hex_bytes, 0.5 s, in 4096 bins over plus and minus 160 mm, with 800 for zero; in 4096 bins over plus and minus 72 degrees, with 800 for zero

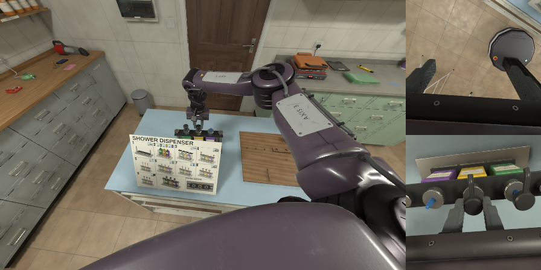R -23 562 500, 0 100 0, -100 0 6, 27. L -541 292 38, 0 100 0, 95 0 30, 110. Base. Head -17 52. Camera 750, 0 79 61, 100 0 0

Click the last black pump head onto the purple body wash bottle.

8017F97EB801800808A87800800800800800800000800800800800800
